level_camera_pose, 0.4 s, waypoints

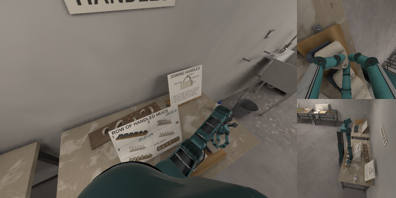R 425 660 219, 10 81 -58, -47 -47 -75, 7, tips 0 -12 151, 10 6 152, -10 6 151. Base. Head -24 48. Camera 766, 0 74 67, 100 0 0
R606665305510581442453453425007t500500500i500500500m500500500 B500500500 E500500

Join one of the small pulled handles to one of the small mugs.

R606666305510581443453453425000t500508496i487490491m510495495
